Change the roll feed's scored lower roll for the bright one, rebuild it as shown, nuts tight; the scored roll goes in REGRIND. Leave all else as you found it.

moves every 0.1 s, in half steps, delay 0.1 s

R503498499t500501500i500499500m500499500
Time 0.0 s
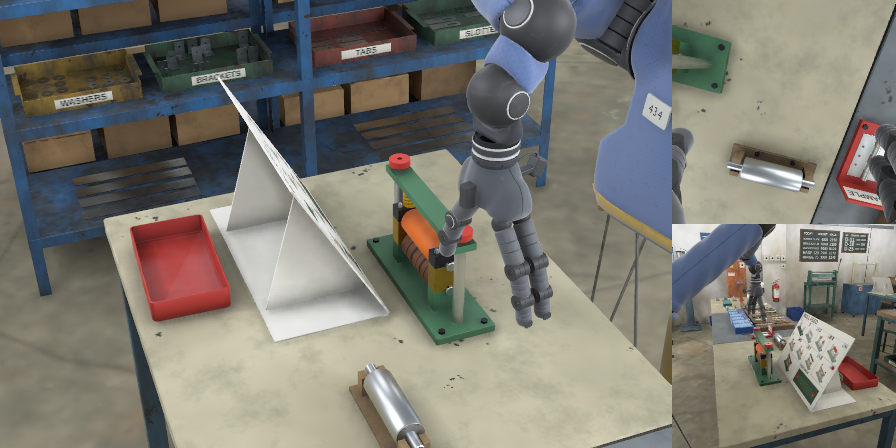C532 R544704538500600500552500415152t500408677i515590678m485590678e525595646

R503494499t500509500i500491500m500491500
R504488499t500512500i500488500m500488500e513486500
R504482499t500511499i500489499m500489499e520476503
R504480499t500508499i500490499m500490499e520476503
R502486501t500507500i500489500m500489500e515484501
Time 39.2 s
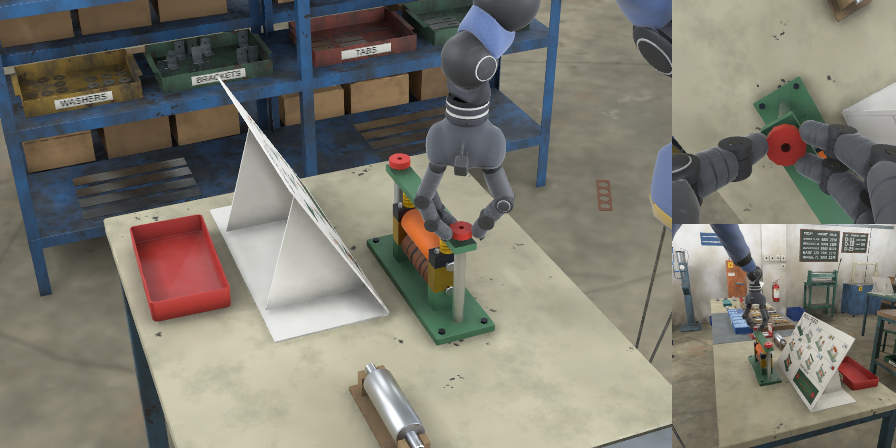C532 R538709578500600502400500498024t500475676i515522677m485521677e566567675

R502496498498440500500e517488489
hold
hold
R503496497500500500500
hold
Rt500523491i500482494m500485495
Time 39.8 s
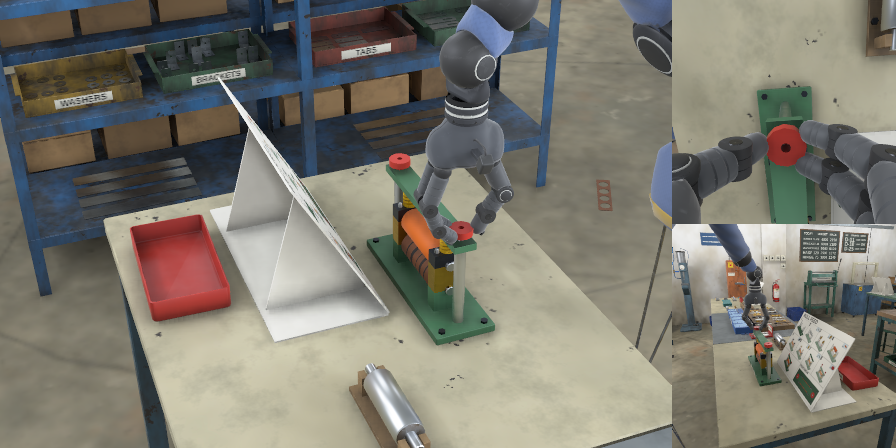C532 R538709579500600501402500480024t500475676i515522677m485521677e569564673

Rt500509497i500493498m500494498e489510502
R503494497t500499500i500501500m500501500e482514508
Rt500498500i500502500m500502500e477516509
R503494497500506500500t500497500i500503500m500503500e471520512
R502494498500538500500t500497500i500504500m500503500e432548530
R502496500502576500500t500495500i500505500m500507500e392584543
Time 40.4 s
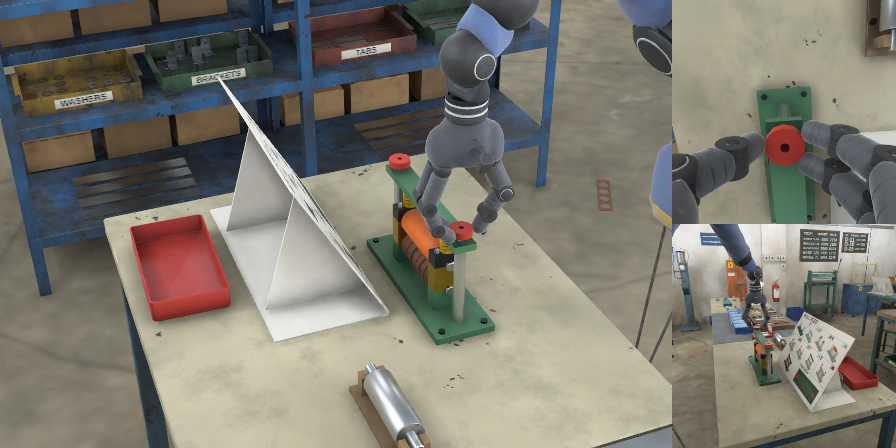C532 R539708578500600501400500492032t500471676i515526677m485525677e561570678

R500498502502594500500i500505500m500507500e402584533
R500500500500596500500i500504501
R505496497502598502500m500502501
R507496497502598502500
R504498499502596500500e479522503
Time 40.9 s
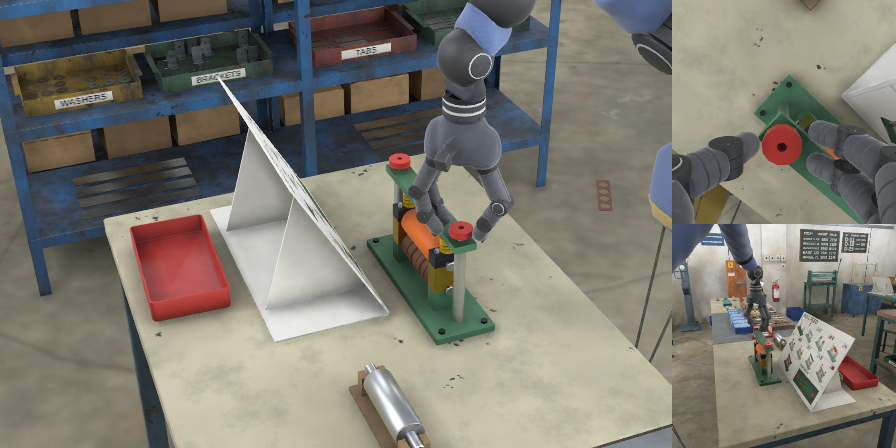C532 R539708578500600501433499574042t500467676i515531678m485532678e545584684

R502500502500596500500
R500498500500596502500
R502498498500596500500e479524501
R504500499500596500500
R504498499500592500500
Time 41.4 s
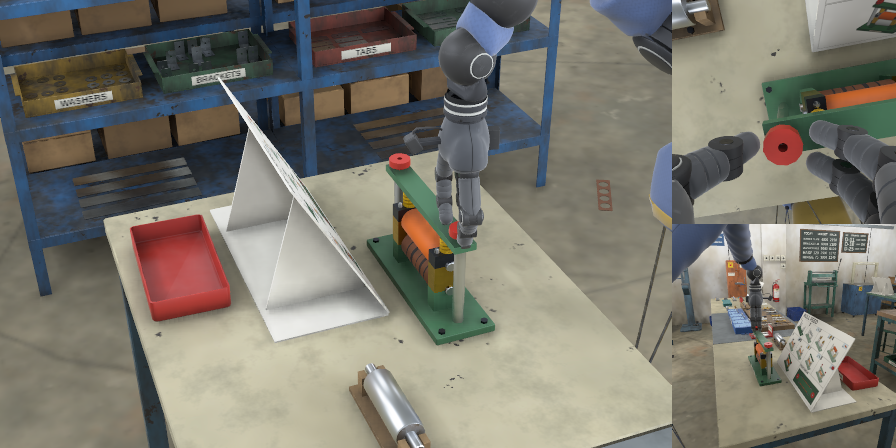C532 R538708578500600501509499600042t500467676i515531678m485532678e539590685

R502498500502586500500e490510498
R502498498502586500500e499502496
R504498499500592502500
R502498498500594502500e483522504
R500498500500596500500
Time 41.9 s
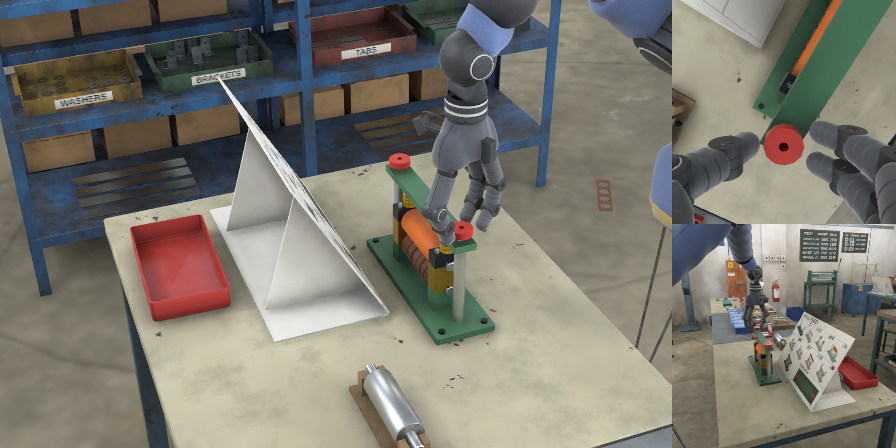C532 R539709578500600501582500558042t500467676i515531678m485532678e537594686

R502498498500596500500e484522500
R502500500502596500500
R504496499500596500500e484520498
R504498499500596500500
R502498498500596500500
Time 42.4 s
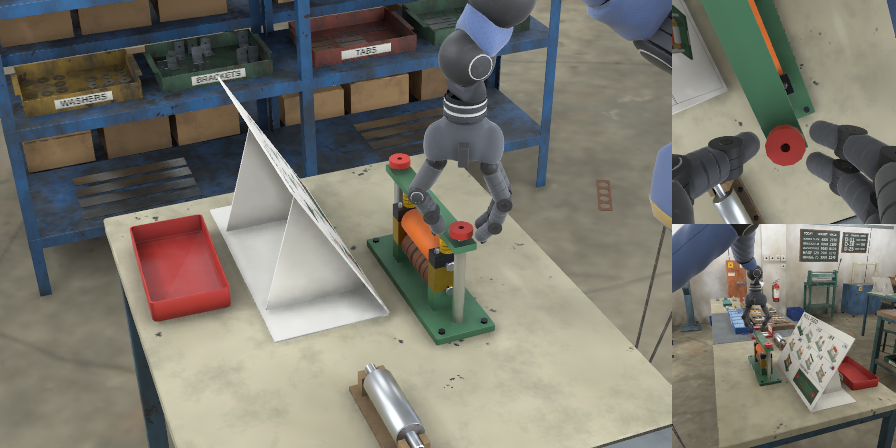C532 R538708578500600501595500470042t500467676i515531678m485531678e532599686

R502500500500596500500e488520499
R502498500500596502500
R504496499500596502500
R502498498500596500500e486522499
R502500498500594500500
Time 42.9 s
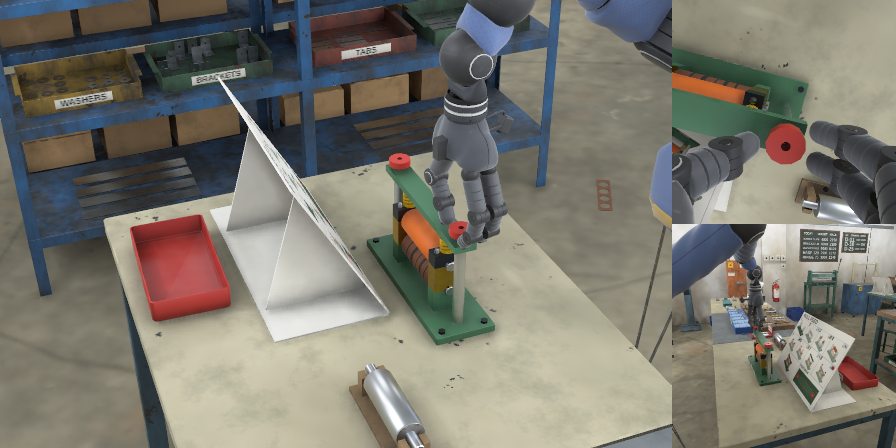C532 R538709578500600501525501403042t500467676i515531678m485531678e529604686

R502498498500592500500e500500498
R502498498500590500500e510484500
R504496499500592500500
R504498501500594500500e491514502
R502498500500570500500
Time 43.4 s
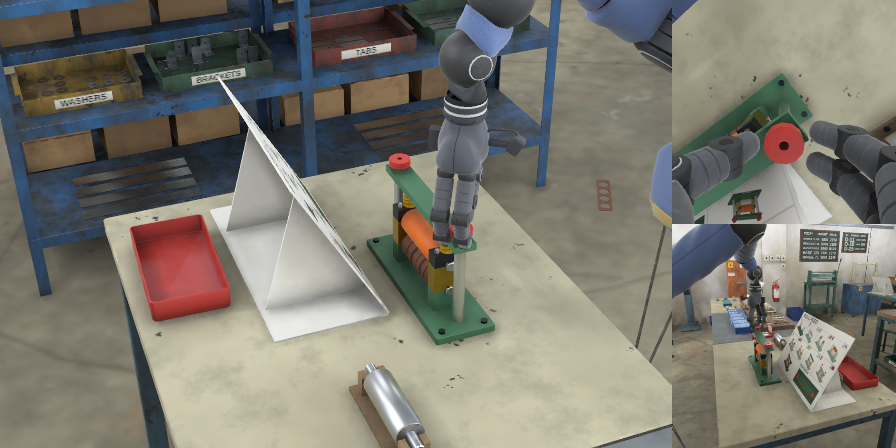C532 R539709578500600501448501415042t500467676i515531678m485531678e529604686

R502498500500530500500
hold
hold
Ri500499500m500499500
R505496497t500508501i500491500m500490500e504494499
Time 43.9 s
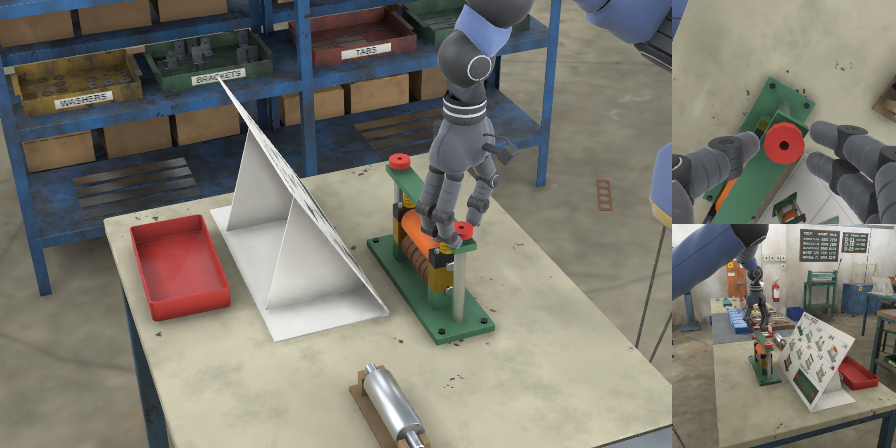C532 R538709578500600501430501428042t500467676i515531678m485531678e529605686

Rt500511501i500488500m500488500e511486498
Rt500511500m500494500
R502496498500494500500t500505497i500497498m500497498e504492501
R502498498500464500500t500515492i500490495m500490495e514478501
R502498498500430500500t500526487i500481491m500482492
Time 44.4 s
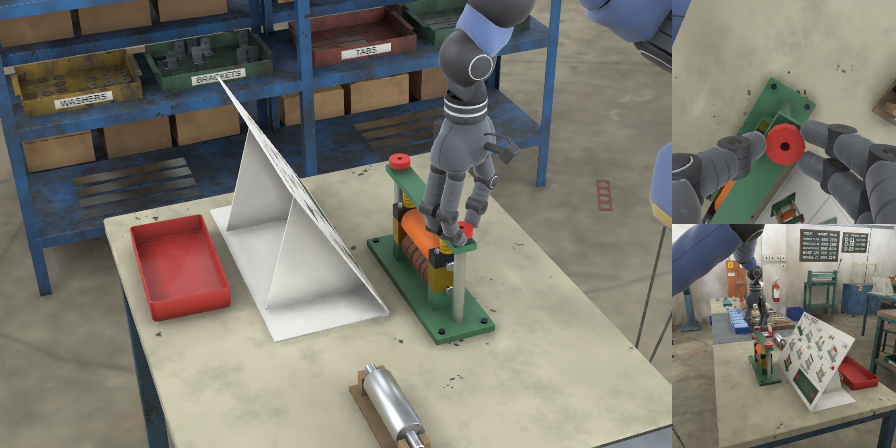C532 R539709578500600501439501420027t500473676i515523677m485522677e532600685

R502496498500412500500t500528487i500480492m500482493e512482501
R502494498500406500500t500529488i500479493m500480493
R503494497500404500500i500479492e515482499
R503494497500404500500
R505494497500404500500e515480499
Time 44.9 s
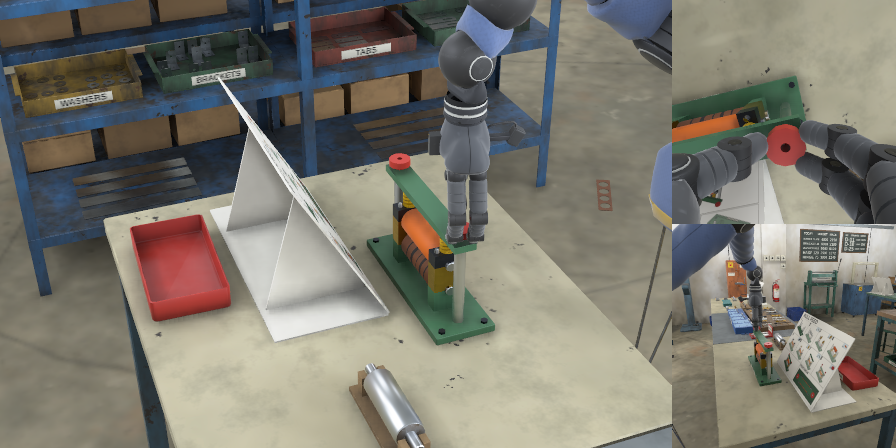C532 R538709578500600501522501402024t500475676i515522677m485521677e536595685

R505494497500408500500
R505494497500410500500
R504494499500408500500
R504496499500406500500
R506496499500404500500
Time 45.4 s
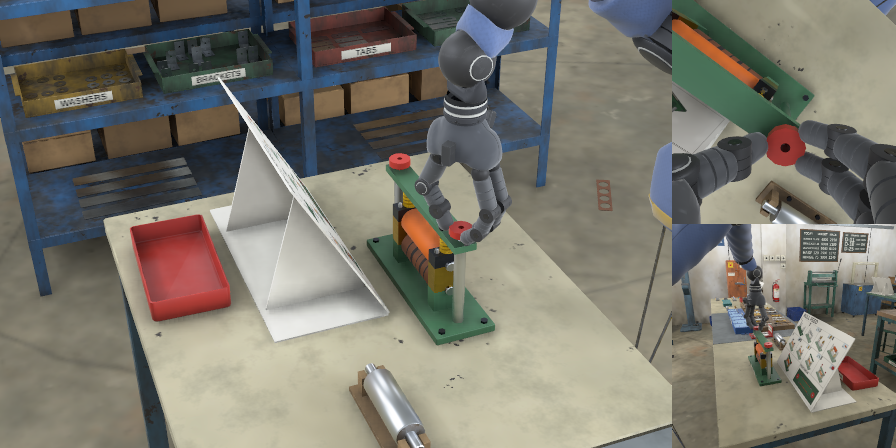C532 R538709578500600501593500463024t500475676i515522677m485521677e539591685

R506494499500404500500
R506496499500404500500e518480494
R506496499500404500500
R506496499500404500500
R506496499500404500500e520480492
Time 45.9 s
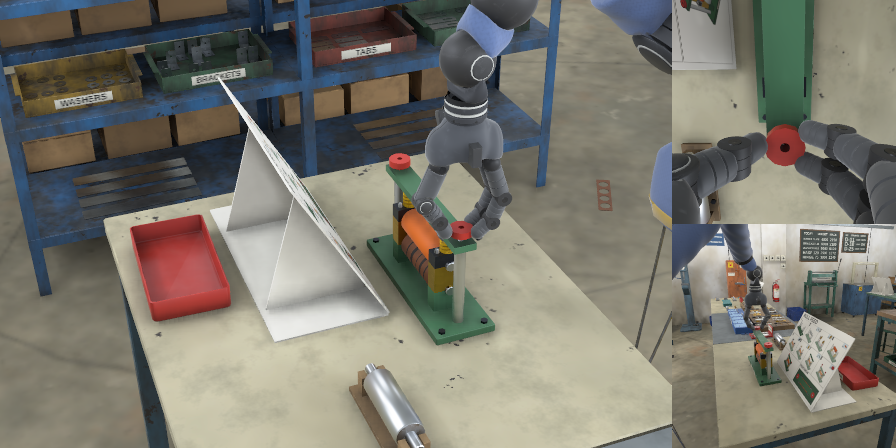C532 R538709578500600501586500551024t500475676i515522677m485521677e543586684

R506496499500402500500
R506496499500402500500
R506496501502404500500e521480490
R506496501502404500500
R506496501500404500500e523478491
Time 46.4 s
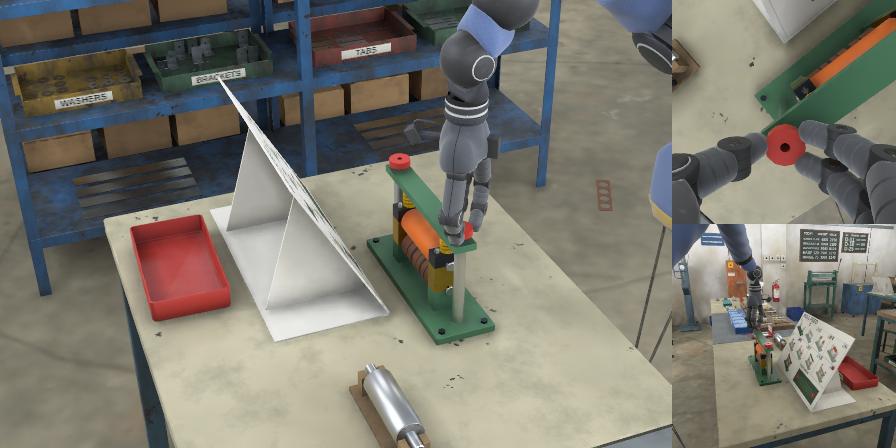C532 R538709578500600501521499598024t500475676i515522677m485521677e550579682

R504496501500404498500
R504496499500404498500e523480489
R504498499500404500500
R504496501500404500500
R504498501500406500500e523482489
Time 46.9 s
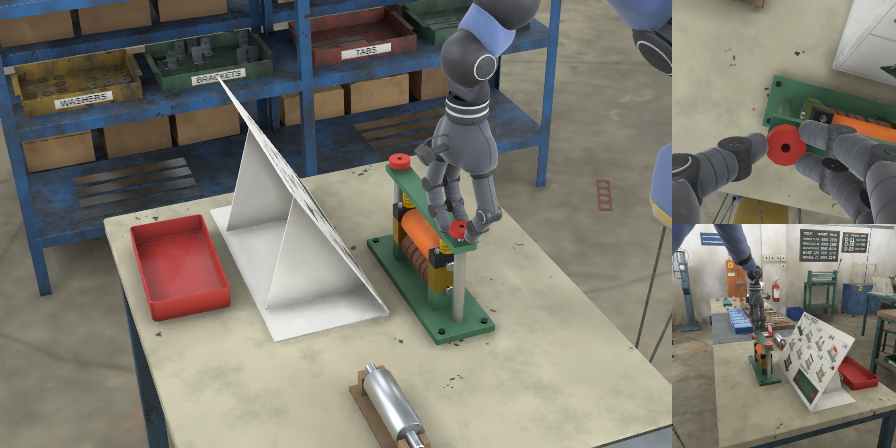C532 R539708578500600501428499570024t500475676i515522677m485521677e557573679

R502498498500406500500
R502498498500412500500e523482487
R502498498500444498500
hold
R502498500498498500500
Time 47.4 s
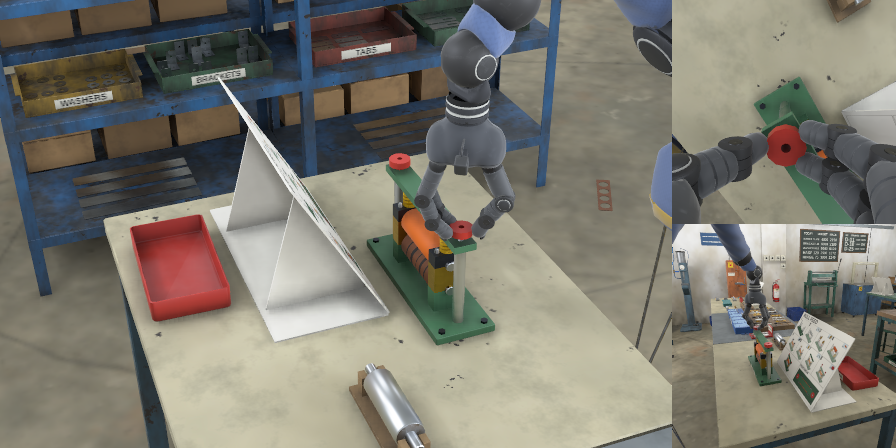C532 R538708578500600502403500525024t500475676i515522677m485521677e563569676

hold
R504496499
hold
hold
R502486498500502500500e488510508
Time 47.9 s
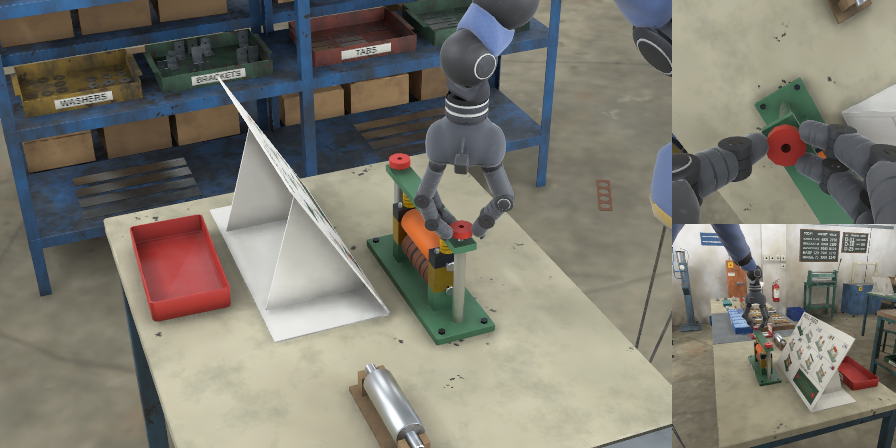C532 R539708578500600501403500525024t500475676i515522677m485521677e562569677

R504474501500508500500e475518521
R510472508502520500500e458532534
R515478516502532500500e446544541
R520490521500536500500e448544540
R523498524500538500500e468528532
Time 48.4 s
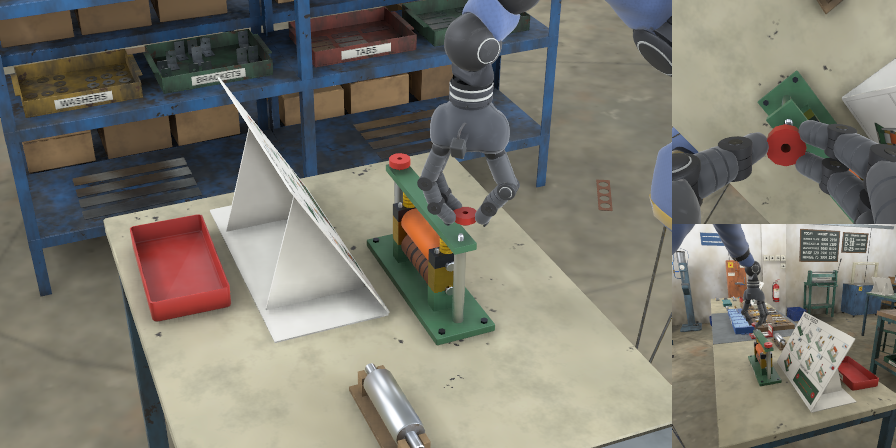C532 R542704582500600500412500548024t500475676i515522677m485521677e552577687

R525502524502538500500e483516523
R525504524502538500500e487512522
R526506522500536500500
R523508524502536500500
R521508525502538500500
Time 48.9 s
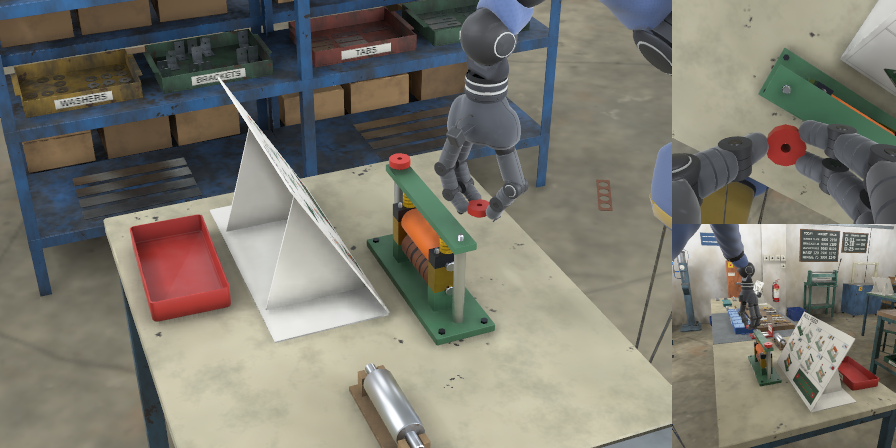C532 R548706589500600501435499576024t500475676i515522677m485521677e549580693

R523510524500538500500
R524512522500536500500
R522516521500536500500e490514516
R518518518500536500500e489514514
R519520517500538500500e485516511
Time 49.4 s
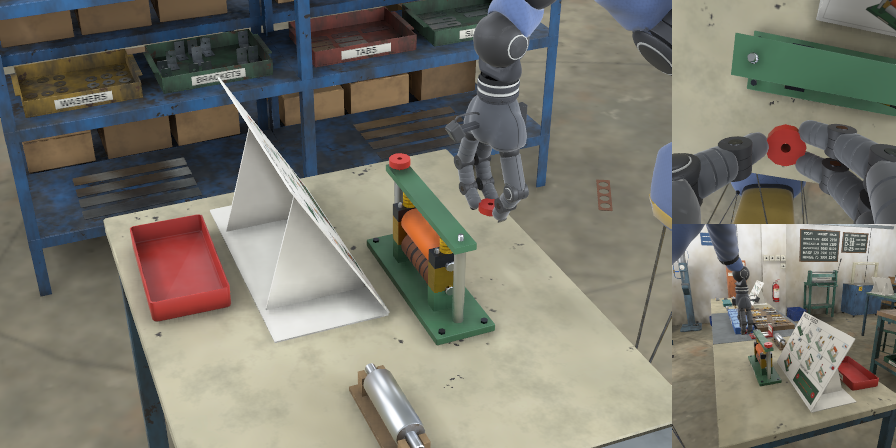C532 R552710595500600501462499593024t500475676i515522677m485521677e546583698

R517522516500538500500e483518511
R519522517500536500500e485520511
R519522517500536500500e485520511
R518522518500538500500e486518509
R517522516500538500500
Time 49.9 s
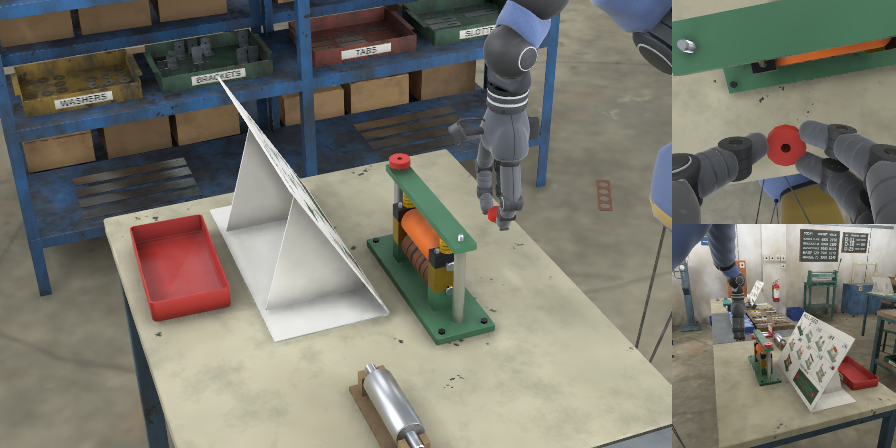C532 R557717600500600501502499600024t500475676i515522677m485521677e543587701

R517524516500536500500
R515524516500536500500
R513526513500536500500
R512528511500538500500e486518499
R512528509502538500500
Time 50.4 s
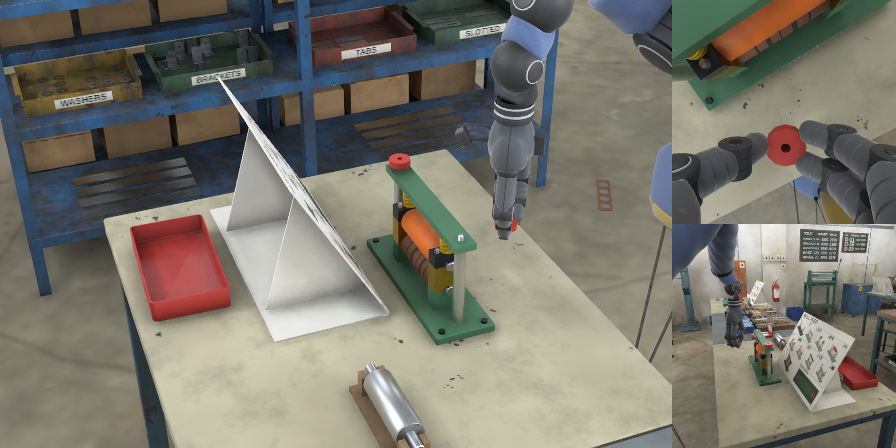C532 R560725604500600501537499593024t500475676i515522677m485521677e539592701

R511528507500536500500
R509530506500536500500
R507530506500536500500
R507530504500538500500e485522495
R507530504500538500500e485520495
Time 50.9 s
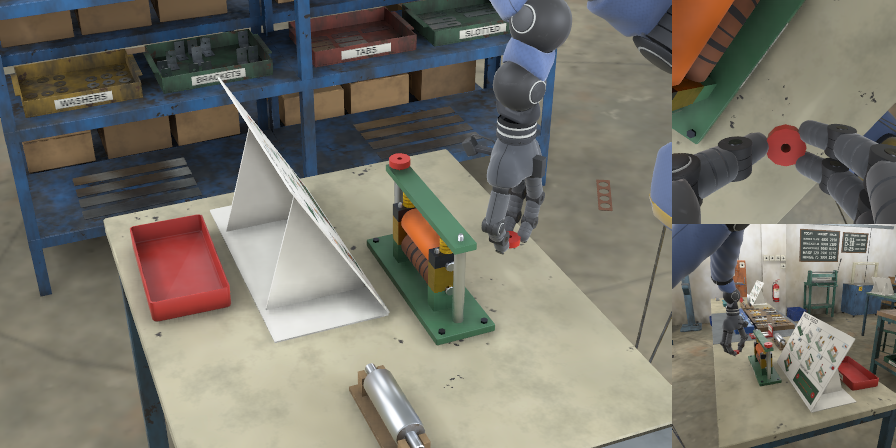C532 R561733605500600501564499577024t500475676i515522677m485521677e535597699

R507530504500536502500e483522494
R507530504500536502500e481524494
R505532503500538500500e483526494
R505530503500538500500e483526494
R505532503500536500500e481526494
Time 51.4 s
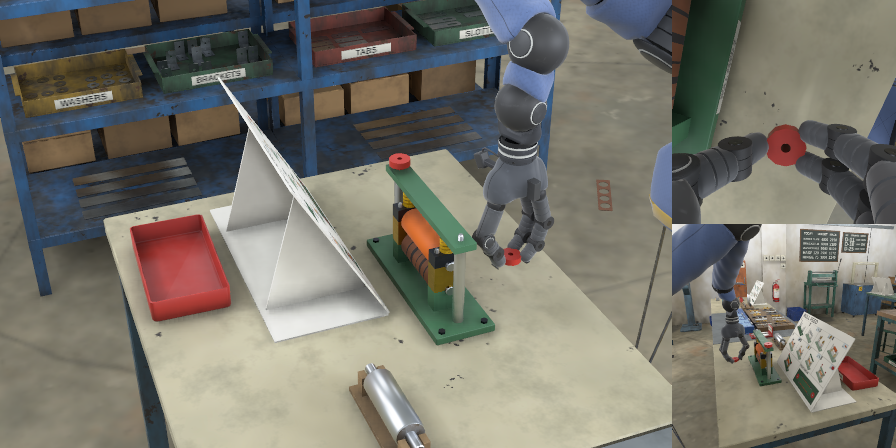C532 R563744607500600501589499546024t500475676i515522677m485521677e530603696

R504532501500530500500t500527488m500479491
R504532501500524500500
R502526500500514502500
R502518500
hold
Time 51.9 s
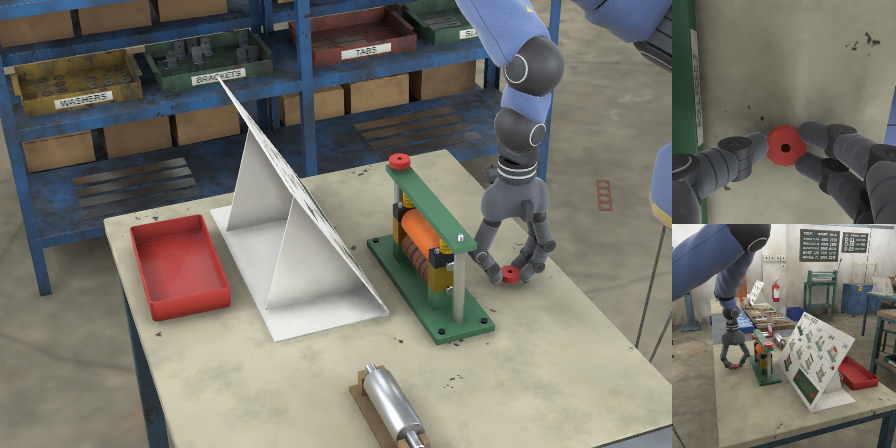C532 R563751607500600501595500532024t500475676i515522677m485521677e527608692

R504500499
hold
hold
Rt500521492i500484494m500484494
Rt500507498i500494499m500495499
Rt500499500i500501500m500501500
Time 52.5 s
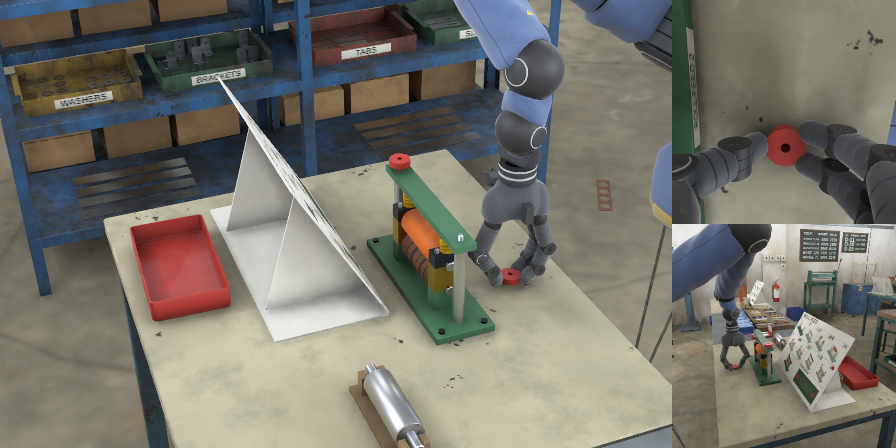C532 R563751607500600501595500533026t500474676i515523677m485522677e527608692

Rt500498500i500502500m500502500
Rt500497500i500503500m500503500
Rt500497500i500504500m500504500
Rt500495500i500506500m500508500
hold
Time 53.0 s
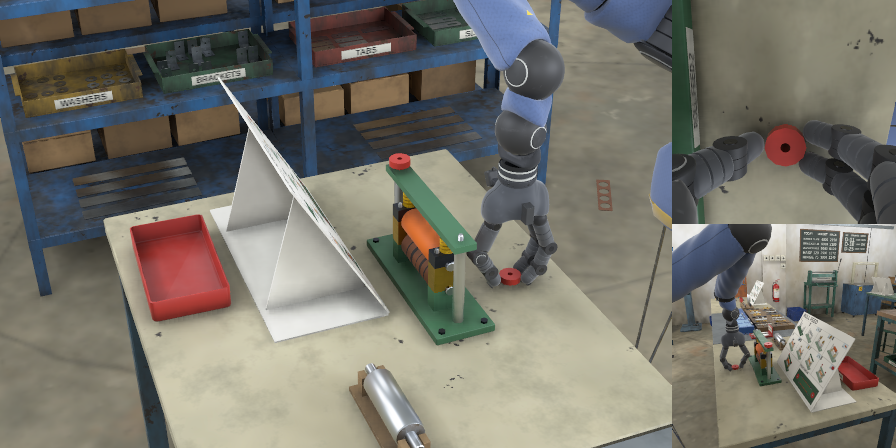C532 R563751607500600501595500533035t500469676i515528677m485527677e526609692

Rt500498500
Rm500502501
Ri500501501
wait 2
R502484500t500497500i500503500m500503500
R502468500500502500500
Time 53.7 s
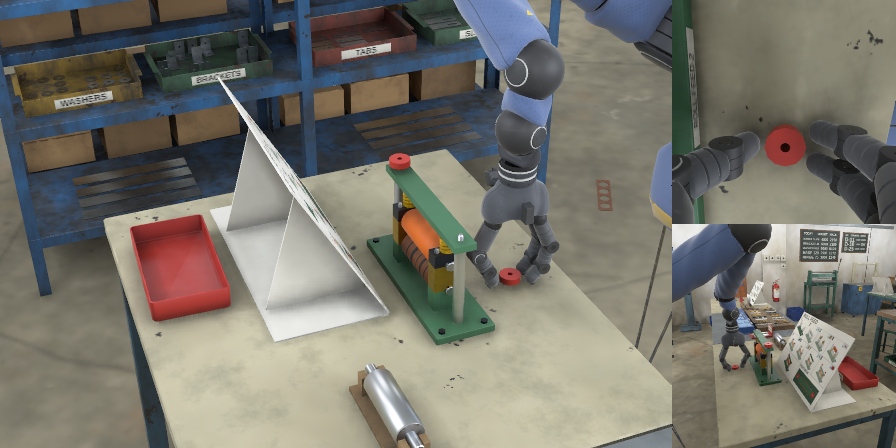C532 R563750607500600501595500533043t500467676i515532678m485532678e527608693

R500448500500512500500m500502500e520472529
R498436502500524500500e525466536
R495430505500532500500e525468543
R490430506500536500500e525472545
R488432508500538500500e525476545
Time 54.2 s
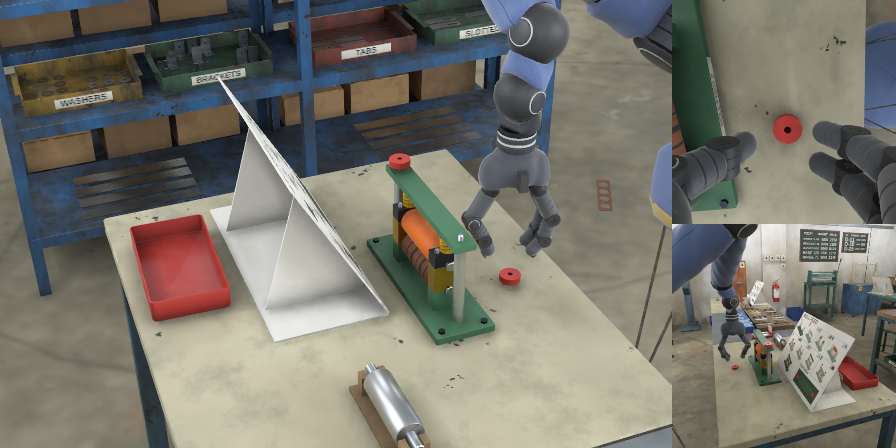C532 R561734608500600500599500510047t500464676i515534678m485534678e534599703

R485434511502538500500
R478436514502538500500
R474440517500538500500
R467446521500536500500e520492550
R462450524502536500500e520492546
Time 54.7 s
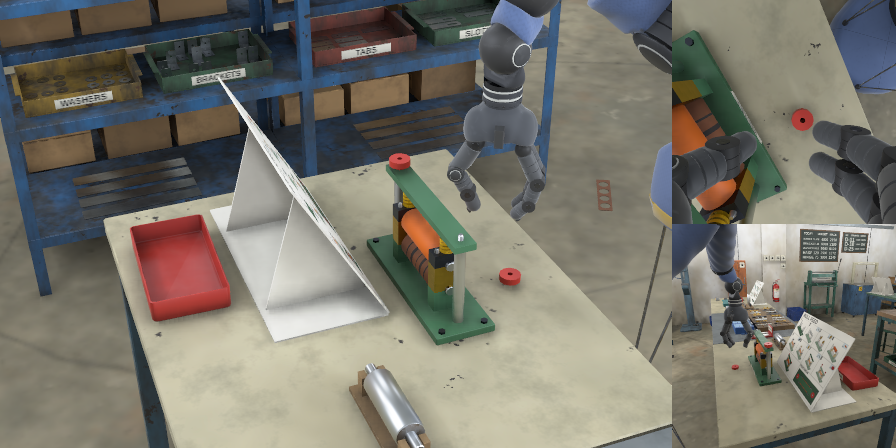C532 R552716614500600500596500471047t500464676i515534678m485534678e540594716

R459454526502536500500e517496543
R457456527502538500500
R455462529502538500500
R452466530502536502500
R452472532502536502500e510506537
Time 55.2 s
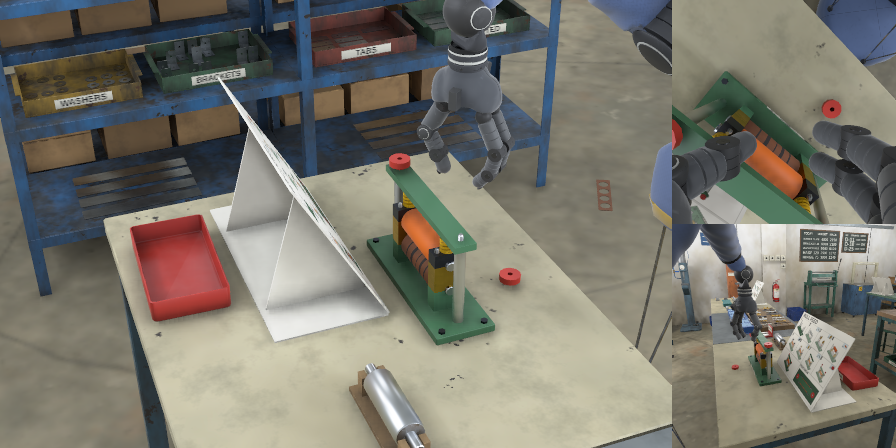C532 R541706621500600501581500442047t500464676i515534678m485534678e544594728

R450474532502538500500e509506535
R449476534502538500500e505510532
R447478533502536502500e503512531
R447482535502536502500e502512529
R450488532502536502500e501512525
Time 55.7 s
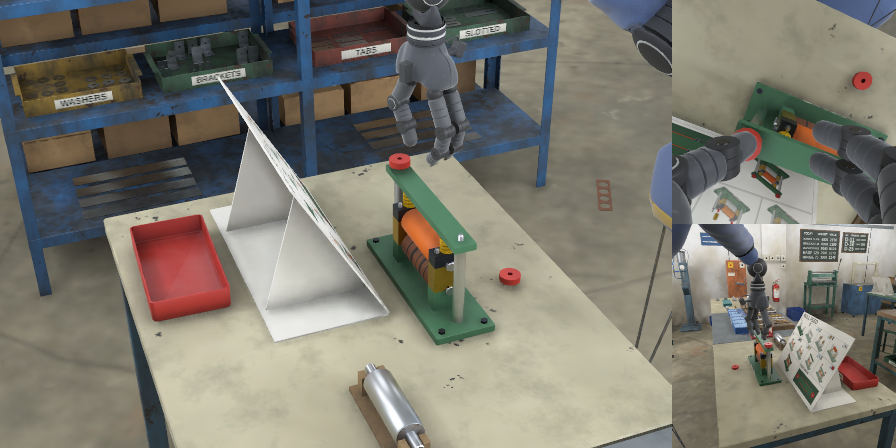C532 R525700630501600501556500417047t500464676i515534678m485534678e546597737

R464500523502528502500e496514516
R481512512502520502500e494514509
R495510503
hold
R502496498500500500500
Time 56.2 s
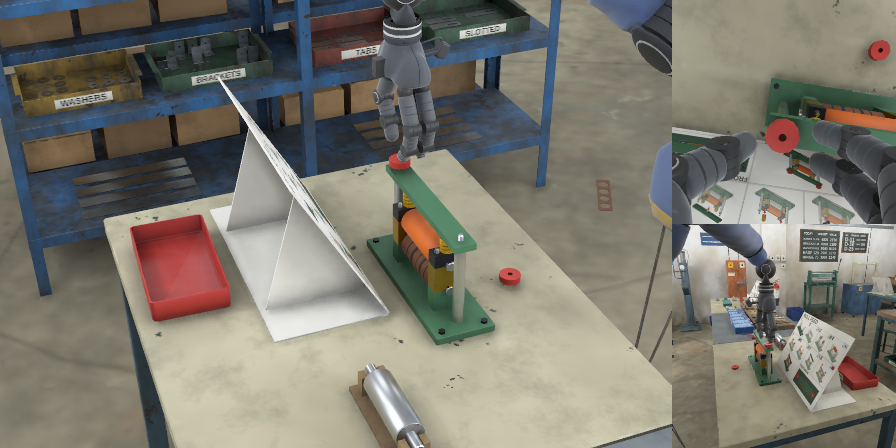C532 R520702634500600501542501409047t500464676i515534678m485534678e545599739

R502496500
Ri500499500m500499500
R502506500500500502500t500504499i500496499m500497499
R502514500t500500501i500499500m500499500
R502524500500500502500t500504499i500496499m500496499
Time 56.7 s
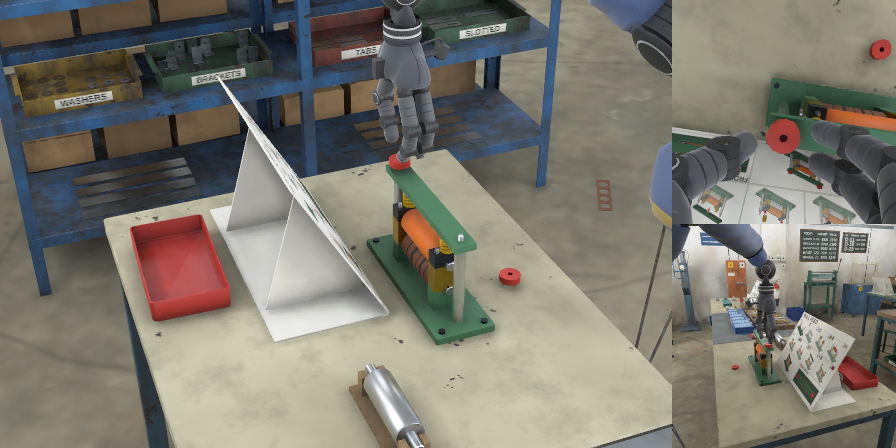C532 R519704634499600501542501409044t500466676i515532678m485532678e544600740

R502528498t500499500i500501500m500501500
R502524498
R502512498t500498501
R504504501
hold
